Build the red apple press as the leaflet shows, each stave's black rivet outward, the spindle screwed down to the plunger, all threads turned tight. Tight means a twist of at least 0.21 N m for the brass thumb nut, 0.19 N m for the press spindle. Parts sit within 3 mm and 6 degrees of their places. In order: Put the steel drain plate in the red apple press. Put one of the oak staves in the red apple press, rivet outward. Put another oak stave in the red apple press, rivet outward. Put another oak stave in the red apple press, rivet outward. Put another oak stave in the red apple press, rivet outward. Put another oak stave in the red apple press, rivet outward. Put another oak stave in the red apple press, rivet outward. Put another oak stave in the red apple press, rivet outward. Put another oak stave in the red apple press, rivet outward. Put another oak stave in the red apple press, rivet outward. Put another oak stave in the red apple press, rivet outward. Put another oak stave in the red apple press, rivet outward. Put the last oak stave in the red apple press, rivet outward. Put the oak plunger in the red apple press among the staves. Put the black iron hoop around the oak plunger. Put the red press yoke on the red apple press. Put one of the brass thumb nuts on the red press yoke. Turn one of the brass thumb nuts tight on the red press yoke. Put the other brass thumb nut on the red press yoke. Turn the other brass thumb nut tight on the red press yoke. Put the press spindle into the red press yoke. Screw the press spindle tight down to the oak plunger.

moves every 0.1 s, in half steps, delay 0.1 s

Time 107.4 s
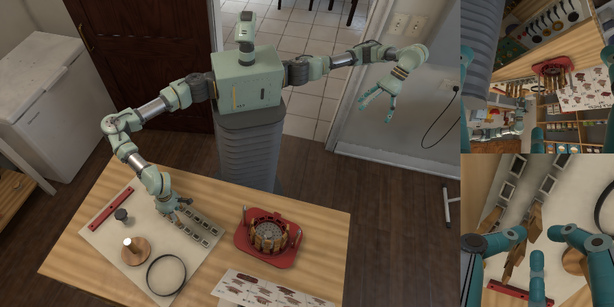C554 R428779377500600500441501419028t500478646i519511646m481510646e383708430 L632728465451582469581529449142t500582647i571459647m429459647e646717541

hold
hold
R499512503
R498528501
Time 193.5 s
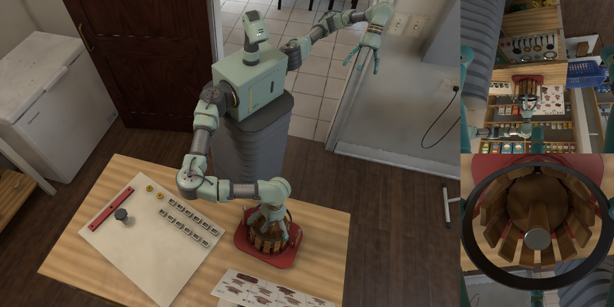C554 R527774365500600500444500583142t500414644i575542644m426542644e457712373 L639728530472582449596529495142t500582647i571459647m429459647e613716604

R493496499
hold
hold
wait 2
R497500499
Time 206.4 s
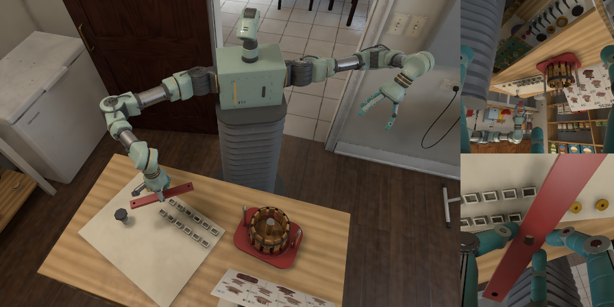C554 R422763392499600500471500596028t500469647i514511644m487511643e379705450 L631728457449582474576529441142t500582647i571459647m429459647e653716532

R680456461499538498500
R680460461499538498500
R680462461499538498500
R680468461499538498500i502485496m498485496
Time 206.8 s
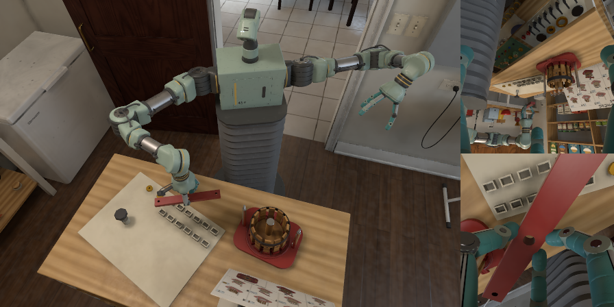C554 R450758385499600500491500600028t500469647i514511644m487511643e393701432 L632728457449582474576529441142t500582647i571459647m429459647e653716532

R679470459499538498500
R681474458499538498500
R681478458499538498500t500525489
R681486458500536500500
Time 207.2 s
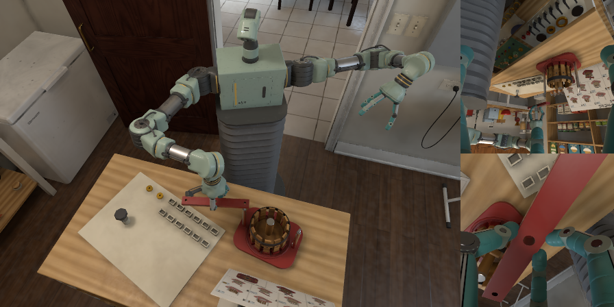C554 R478754378500600500511500599028t500469647i514511643m486511643e415699417 L632728457448582474576529441142t500582647i571459647m429459647e653716532

R681494458498536501500
R679500459497536499500
R675506461497536499500
R659512465497534499500
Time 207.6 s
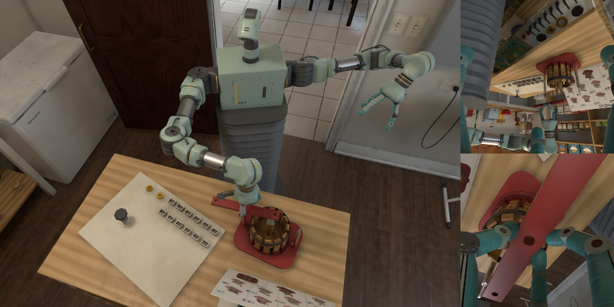C554 R506754371499600501530500595028t500469647i514511643m486511643e442699408 L632728457448582474576529441142t500582647i571459647m429459647e653717532

R635516470497528499500
R589512482497520499500
hold
R513498498
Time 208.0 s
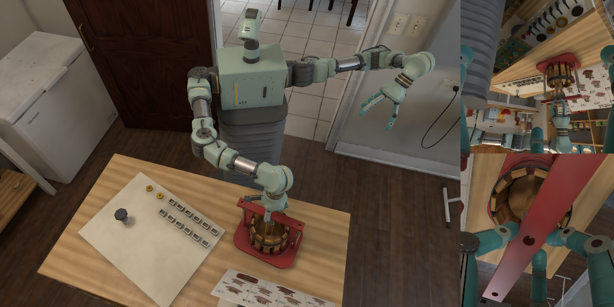C554 R527757366500600501544500590028t500469647i514511643m486511643e468701407 L632728457448582474576529441142t500582647i571459647m429459647e653717532

hold
hold
hold
R500500504496500502500
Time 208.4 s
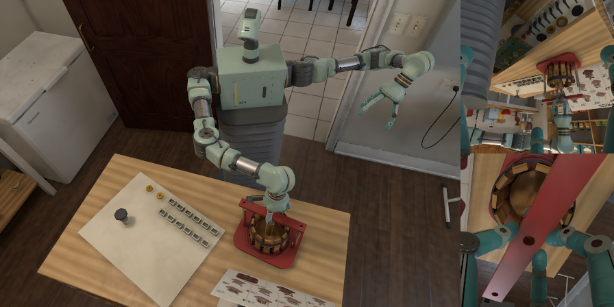C554 R528757366500600500545500589028t500469647i514511643m486511643e470701407 L632728457448582474576529441142t500582647i571459647m429459647e653717532

R501506506497500504500
R498510505
R497510504
R496510504
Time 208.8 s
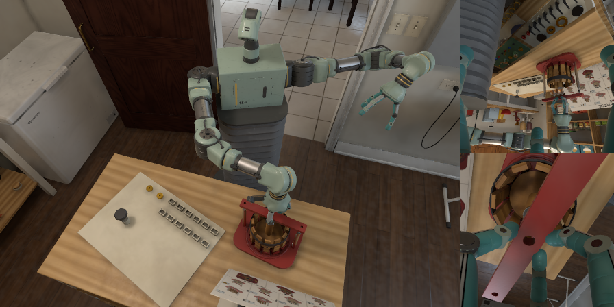C554 R529759366499600499545501589028t500469647i514511643m486511643e471702407 L632728457448582474576529441142t500582647i571459647m429459647e653717532

R496510504
hold
hold
hold
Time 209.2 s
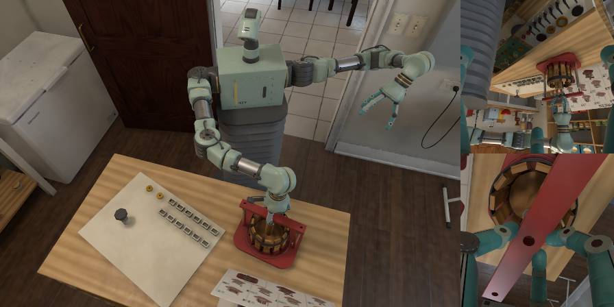C554 R528760366499600499545502589028t500469647i514511643m486511643e470703407 L632728457448582474576529441142t500582647i571459647m429459647e653717532

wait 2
R495502503503502501500
R493502504
R491502504
R491502504502500499500
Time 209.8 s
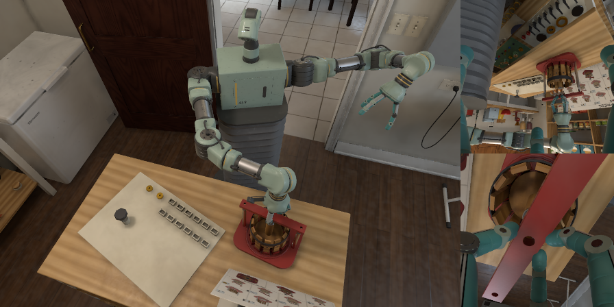C554 R528760366498600499545502589028t500469647i514511643m486511643e471703407 L632728457448582474576529441142t500582647i571459647m429459647e653717532

hold
hold
hold
hold
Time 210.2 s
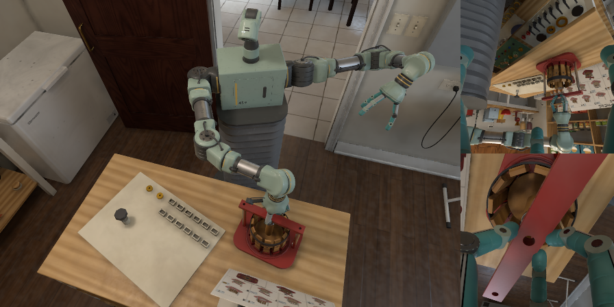C554 R528761366498600500545500589028t500469647i514511643m486511643e470704407 L632728457448582474576529441142t500582647i571459647m429459647e653717532

hold
hold
R496492504
hold
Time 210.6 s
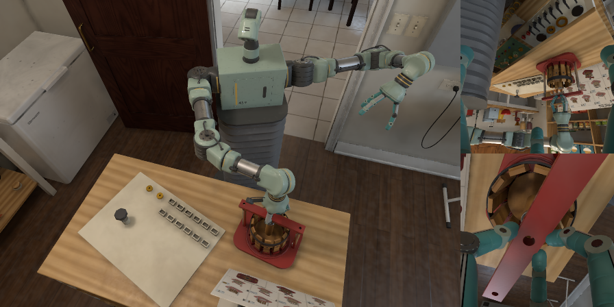C554 R528761366499600500545500589028t500469647i514511643m486511643e470704407 L632728457448582474576529441142t500582647i571459647m429459647e653717532

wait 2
R496506504
R496518504497500499500
R498532505496500500500
R498534505
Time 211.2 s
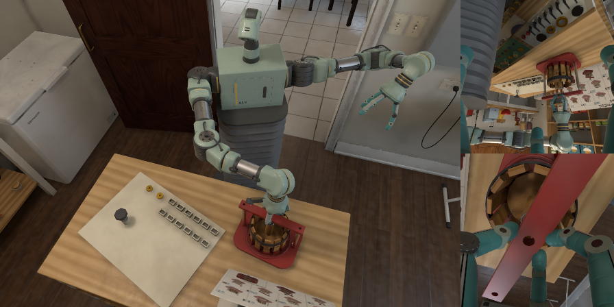C554 R528763366499600500545501589028t500469647i514511643m486511643e469704407 L632728457448582474576529441142t500582647i571459647m429459647e653717532

R498526505
hold
hold
hold
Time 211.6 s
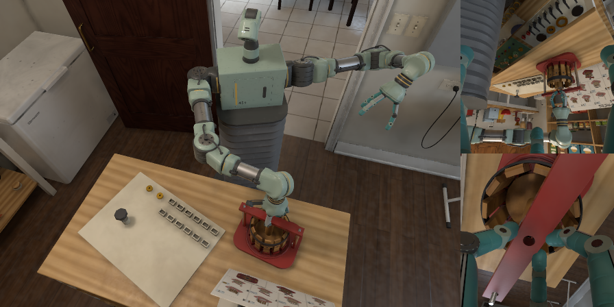C554 R528767366499600498545502589028t500469647i514511643m486511643e469708406 L632728457448582474576529441142t500582647i571459647m429459647e653717532

R497498504t500520492i499492498m502491498
Rt500507498i500496500m500496500
Rt500499500i501500500m499500500
Rt500498500i502501500m497501500
Rt500497500i504501500m496501500
Rt500497499i505502500m495502500
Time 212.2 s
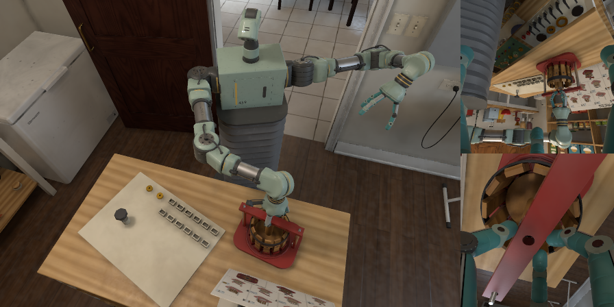C554 R528767367498600498545502589032t500466647i515512643m485512643e469708406 L632728457448582474576529441142t500582647i571459647m429459647e653717532

Rt500493499i514506502m486506502
Rt500495500i513506503m487505503
Rt500499500i511504502m488504502
Rt500502500i506502501m494502501
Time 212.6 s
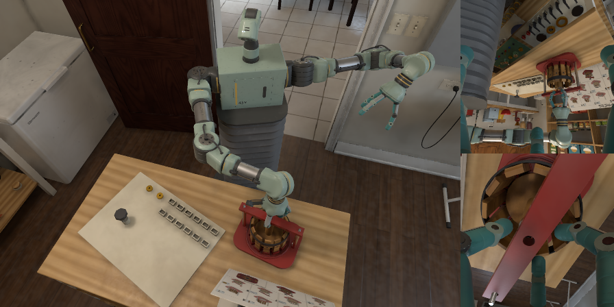C554 R528767366498600498545502589053t500460647i527517645m473517645e469708406 L632728457448582474576529441142t500582647i571459647m429459647e653717532

R497492504t500504500i498498501m502498501
R489462505498498501500t500505500i497498501m503498501
R473428509500494500500t500505500
R428410521500486500500t500505500i497498500m503498500
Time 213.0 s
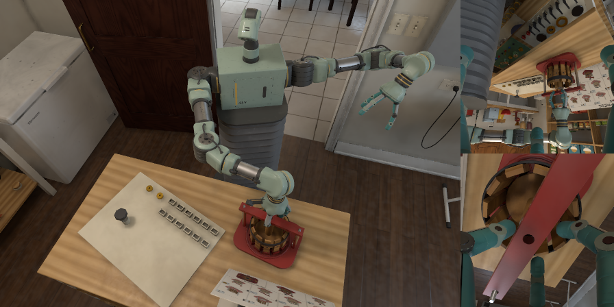C554 R527765367498600498545503589050t500465647i528516647m472516647e469707406 L632728457448582474576529441142t500582647i571459647m429459647e653717532

R381416535500478500500t500505500e373454501
R343436548502472499500t500505499i493496498m507496498e338462508
R324458555502468499500t500502500i500499500m501499500e322478520
R319486562502466499500
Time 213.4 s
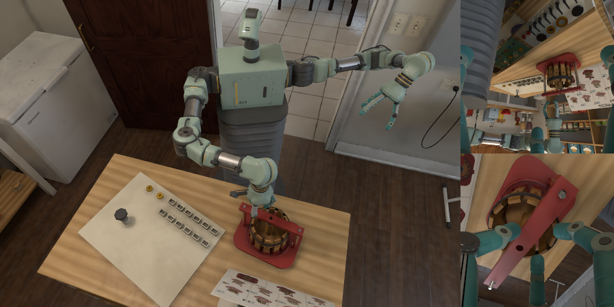C554 R511753371499600498535503594040t500471646i524514646m476514646e453699406 L632728457448582474576529441142t500582647i571459647m429459647e653716532

R321510568503466501500
R326534572503464501500
R331550574503466501500
R334564575503466501500
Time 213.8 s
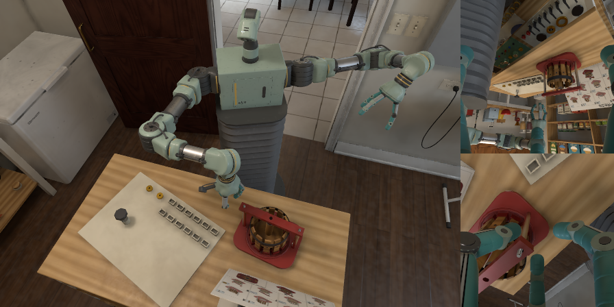C554 R483755381499600498517502599042t500471646i526514646m475514646e424699413 L632728457448582474576529441142t500582647i571459647m429459647e653717532

R337572576503466501500
R338578575503466501500
R340582574502466499500
R341582576502466499500
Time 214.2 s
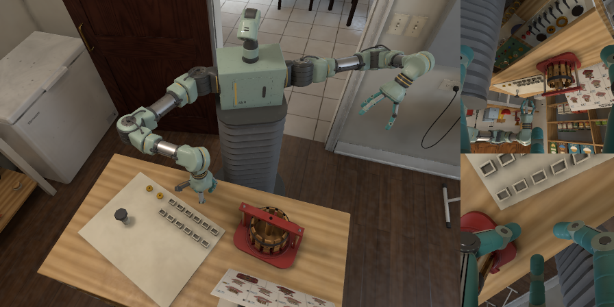C554 R458766392499600498499502600042t500471646i526514646m475514647e400705426 L632728457448582474576529441142t500582647i571459647m429459647e653717532

R341582576502466499500
R342580577503466501500
R344580576501466502500
R344580576500466500500
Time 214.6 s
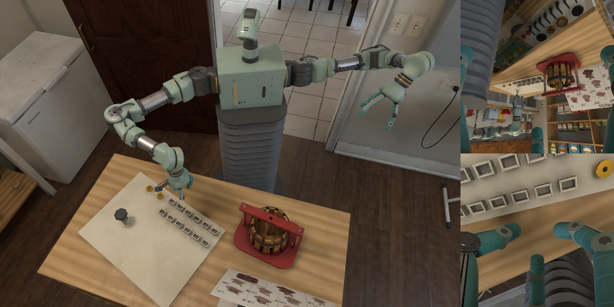C554 R434779403500600499481501598042t500471646i526514646m475514647e382711445 L632728457448582474576529441142t500582647i571459647m429459647e653717532

R344580576500466500500
R341580576500466500500
R342580577500466500500
R351580573500468500500
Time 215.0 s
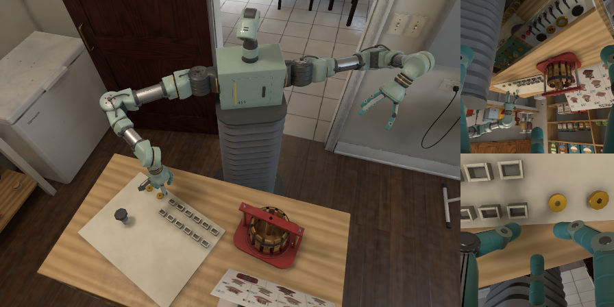C554 R410792414500600499463501593042t500471646i526514646m475514647e371715467 L632728457448582474576529441142t500582647i571459647m429459647e653717532

R366578567500470500500
R405558548
R445532528501488502500
R477512512
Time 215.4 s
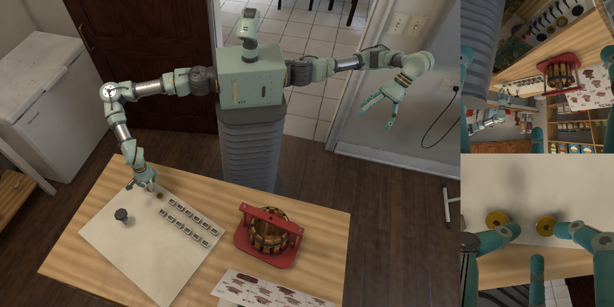C554 R390803424501600500450500587042t500471646i526514646m475514647e367715482 L631728457448582474576529441142t500582647i571459647m429459647e653716532

hold
hold
hold
hold
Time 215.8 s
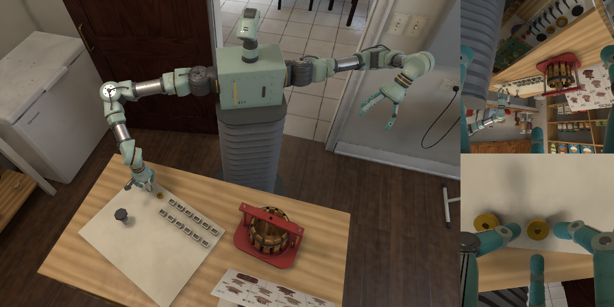C554 R389804424500600500449500586042t500471646i526514646m475514647e367715484 L632728457448582474576529441142t500582647i571459647m429459647e653716531

hold
R503498501
hold
R504500500
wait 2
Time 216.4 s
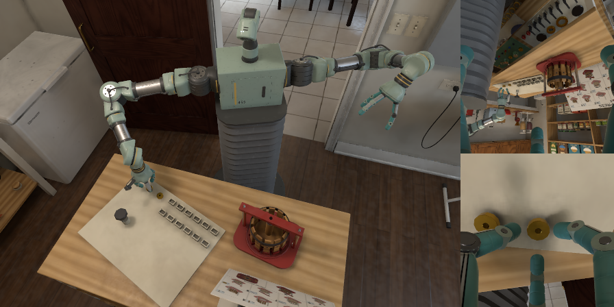C554 R389805424500600500449500586042t500471646i526514646m475514647e367715483 L632728457448582474576529441142t500582647i571459647m429459647e653716532

hold
hold
R499512503
R497526504
R496540504
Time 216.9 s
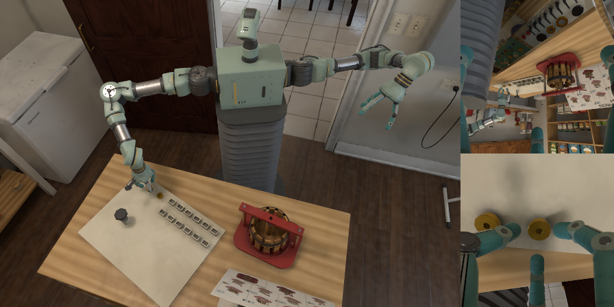C554 R389805424500600500449500586042t500471646i526514646m475514647e367715483 L632728457448582474576529441142t500582647i571459647m429459647e653716532

R496542504
R497532504
hold
hold
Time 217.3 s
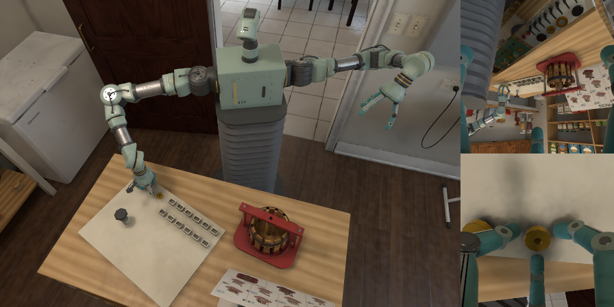C554 R389811424500600500449500586042t500471646i526514646m475514647e367716481 L632728457448582474576529441142t500582647i571459647m429459647e653716532

Rt500504500i496498500m503498500
Rt500505500m504498500
Ri496498500
Rt500505500i496498500m504498500
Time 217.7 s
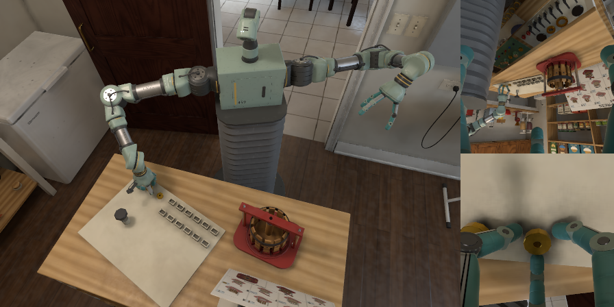C554 R389812424500600500449500586037t500474646i524513647m477513647e367717480 L632728457448582474576529441142t500582647i571459647m429459647e653716532

Rt500505500i496498500m504498500
Ri496498500m504498500
Rt500505500i496498500m504497500
Rt500503499i496498498m504497498
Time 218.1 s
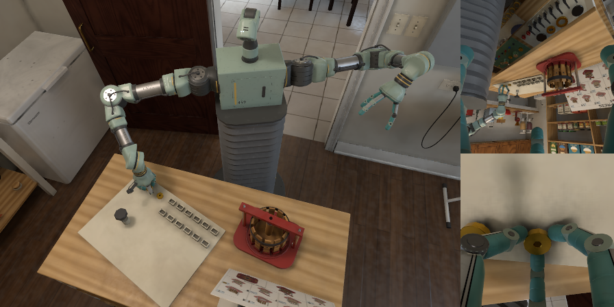C554 R389812424500600500449500586028t500479647i520511647m481511647e367717480 L632728457448582474576529441142t500582647i571459647m429459647e653716532

R499498503t500509496i488493494m512493494
Rt500515492i480488488m520488488
Rt500517491i479488487m521488487
Ri480488488m520488488
Ri481488489
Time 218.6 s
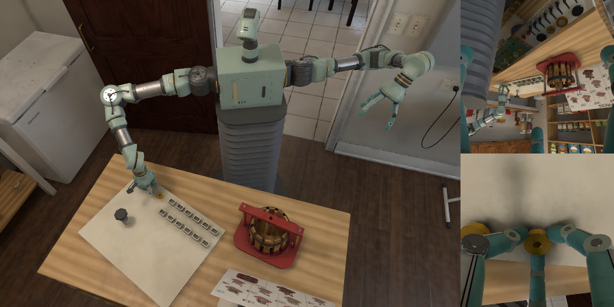C554 R388812424500600500449500586024t500480646i518511646m483511646e367717480 L632728457448582474576529441142t500582647i571459647m429459647e653716532

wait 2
R512462496499486498500
R529428490499468498500
R562396476499442498500
R590382466500420500500
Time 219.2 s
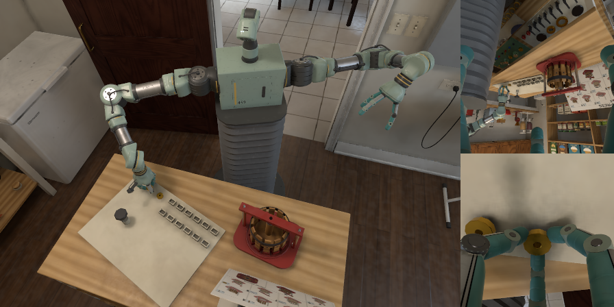C554 R390808424500600500444500583024t500480646i518511646m483511646e367716481 L631728457448582474576529441142t500582647i571459647m429459647e653716532

R616380455500404500500
R629384449500396500500e522482410 Le503500496
R636390445500394500500
R637394442500394500500
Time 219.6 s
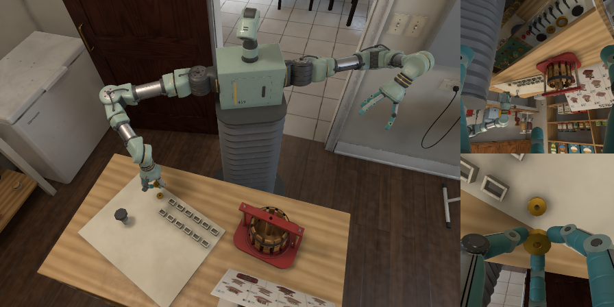C554 R405791417501600500413501550024t500480646i518511646m483511646e368715475 L632728457449582474576529441142t500582647i571459647m429459647e653716532

R639398443500394500500
R641402442500392500500
R645404441500392500500
R647408440500392500500i481487489m519487489
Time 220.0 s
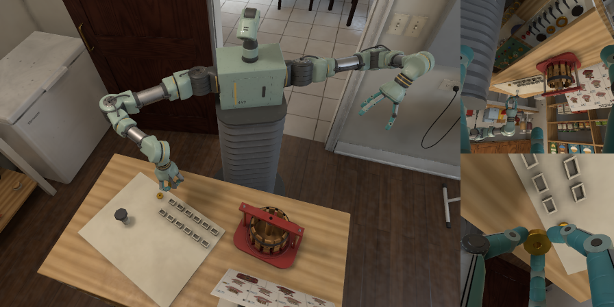C554 R427775408500600500400500495024t500480646i518511646m483511646e375709456 L632728457448582474576529441142t500582647i571459647m429459647e653717531

R648412439500394500500
R651414440500394500500
R653420439500394500500
R655426438499394498500
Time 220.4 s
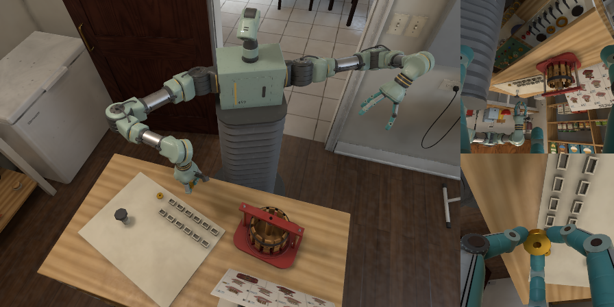C554 R450762398500600500419500441024t500480646i518510646m483510646e390700435 L632728457448582474576529441142t500582647i571459647m429459647e653717532

R655438435499392498500
R659450433499392498500
R661476432499392498500
R658506436499396498500
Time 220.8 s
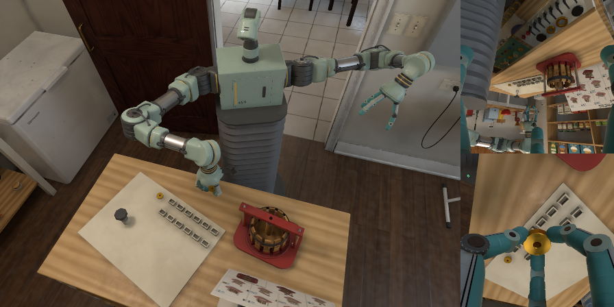C554 R474751388500600500464500407024t500480646i518510646m483510646e412691420 L632728457448582474576529441142t500582647i571459647m429459647e653717532

R638536446499404498500
R609556459497418499500
R568548475497444499500
R532530488
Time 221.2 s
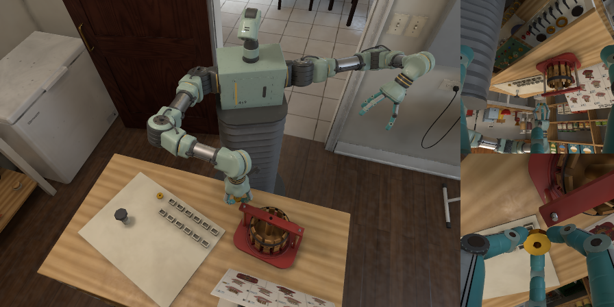C554 R497755378500600501516501401024t500480646i518510646m483510646e434691411 L632728457448582474576529441142t500582647i571459647m429459647e653717532

hold
hold
hold
Ri482487490m518486489
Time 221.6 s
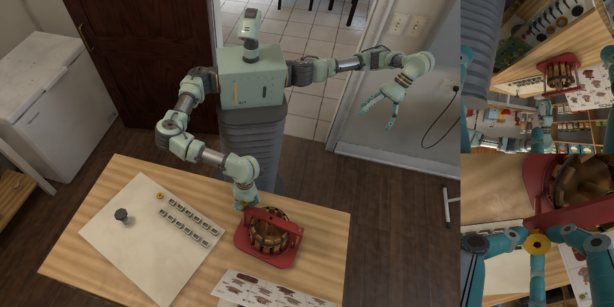C554 R502759377500600500529500404024t500480646i518510646m483510646e439693409 L632728457448582474576529441142t500582647i571459647m429459647e653717532

hold
hold
R496496502
R494496501
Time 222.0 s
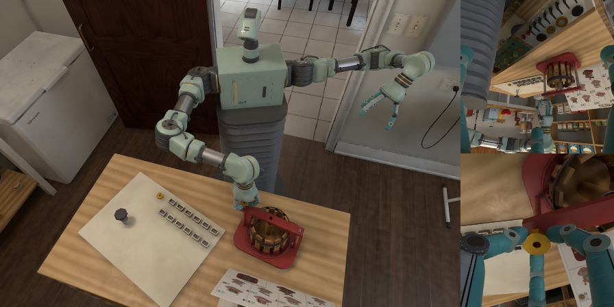C554 R502759377500600499529499404024t500480646i518510646m482510646e439693409 L632728457448582474576529441142t500582647i571459647m429459647e653717532

hold
hold
hold
hold
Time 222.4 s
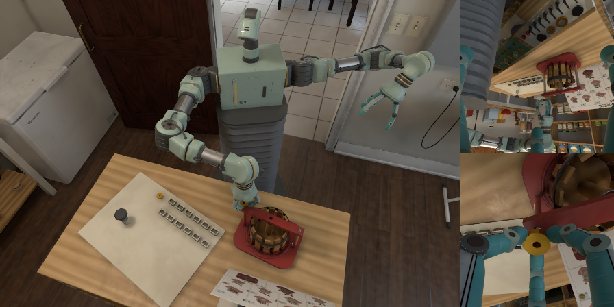C554 R501759376500600499529499404024t500480646i518510646m482510646e439693409 L632728457448582474576529441142t500582647i571459647m429459647e653717532

R498500501
R500504500
R500508500
R498510501
R499510503
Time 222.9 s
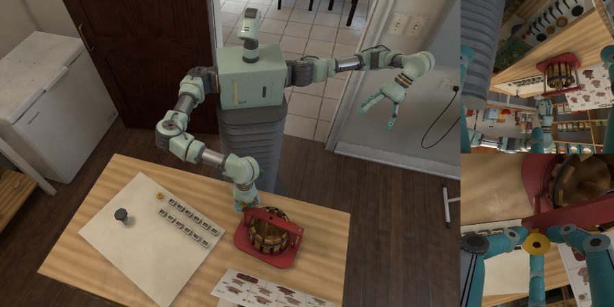C554 R502760376500600499529499404024t500480646i518510646m482510646e439693409 L632728457448582474576529441142t500582647i571459647m429459647e653717532

R497508504
R497506504
hold
hold
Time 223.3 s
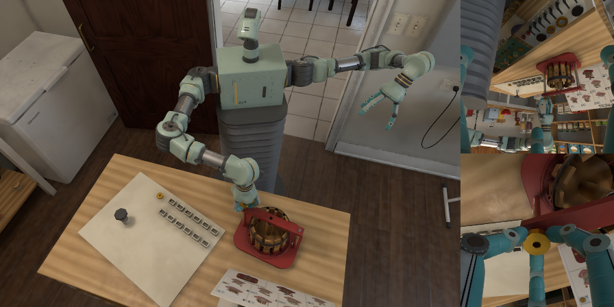C554 R502761376500600499529499404024t500480646i518510646m482510646e439694409 L632728457448582474576529441142t500582647i571459647m429459647e653717532

Ri483486490
hold
hold
R496500502t500518491i482487489m519487489
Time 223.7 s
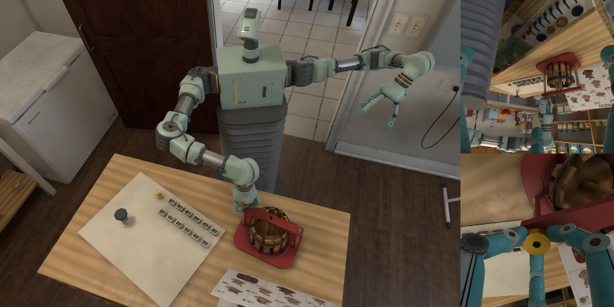C554 R502762376500600499529499404024t500479646i518509646m483510646e439695409 L632728457448582474576529441142t500582647i571459647m429459647e653717532

R496504502500508500500
R496506502500548500500
R496504502500596500500
R497500504502636499500
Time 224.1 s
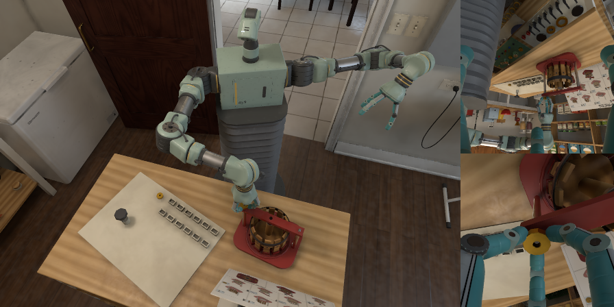C554 R501762376500600500518500402024t500480646i518509646m483510646e439695409 L632728457448582474576529441142t500582647i571459647m429459647e653717532

R497500504500656500500
R497500504500664500500
R497500504500666500500
R497500504499666498500e500532496
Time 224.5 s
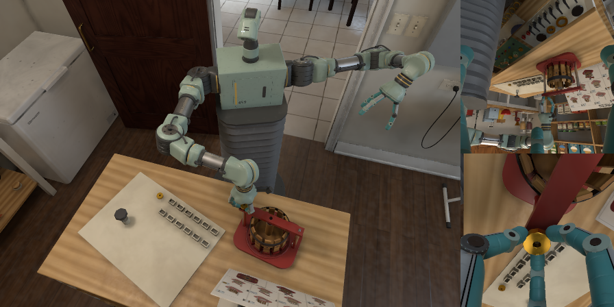C554 R501762376500600500441500419024t500480646i518509646m483510646e439698408 L632728457448582474576529441142t500582647i571459647m429459647e653717532

R498500505499666498500
R498500505500666500500i481487488m518485488
R500498504500666500500
R500498504500666500500e503538496
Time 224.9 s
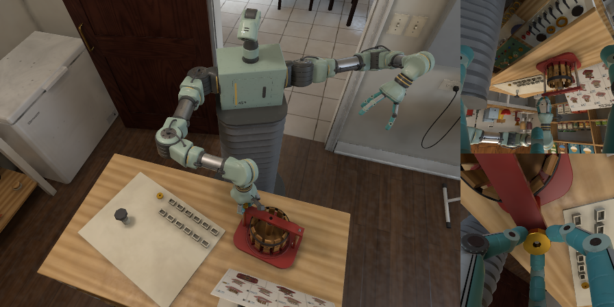C554 R501762376500600500400500494024t500480646i518509646m483510646e438702408 L632728457448582474576529441142t500582647i571459647m429459647e653717532

R500498504500666500500
R500500504500666500500
R499500503500668500500
R499498503500668500500
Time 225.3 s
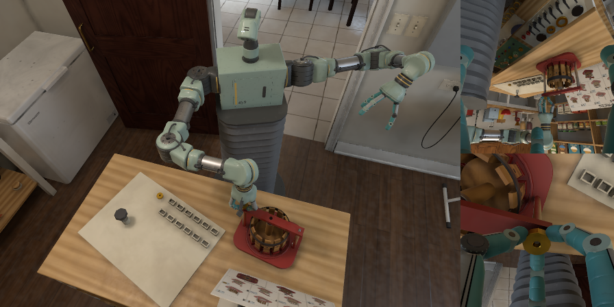C554 R501763376500600500432501573024t500479646i518509646m483510646e438707408 L632728457448582474576529441142t500582647i571459647m429459647e653717532

R499498503500666500500
R499500503500666500500
R499500503500666500500e511542499
R499498503500666500500 Le501498497
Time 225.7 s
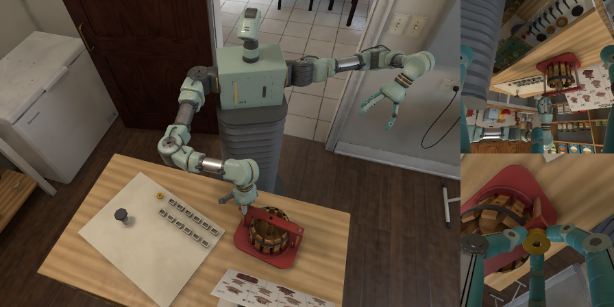C554 R502763376500600499514501599024t500479646i518509646m483510646e438712407 L632728457448582474576529441142t500582647i571459647m429459647e653717532

R499498503500666500500t500519491i481488489m517485489
R498498501500666500500
R498500501499666498500e516544501
R498500501499662498500
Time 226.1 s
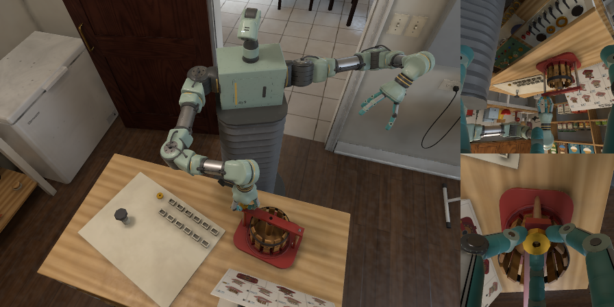C554 R502763376500600499585501552024t500479646i518509646m483509646e440718407 L632728457448582474576529441142t500582647i571459647m429459647e653717532

R498500501499658498500t500516492i484489491m515488491e513526500
R496500502502658499500t500507497i493495497m507495497
R496500502502658499500t500499500i501500500m500501500
R496500502500624500500t500498500i502501500m499501500
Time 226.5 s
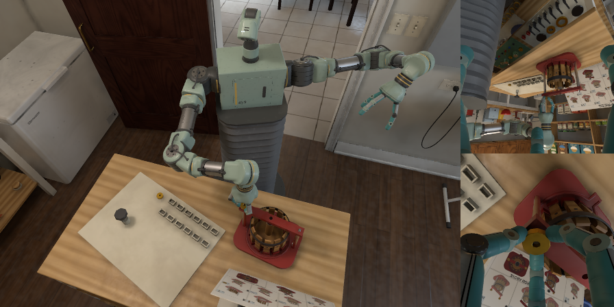C554 R502763376500600500595500470025t500479646i518509646m482510646e441723408 L632728457448582474576529441142t500582647i571459647m429459647e653717532

R497500504500578500500t500497500i502502500m497501500
Rt500497500i503502500m496501500
Rt500497500
Ri502501500
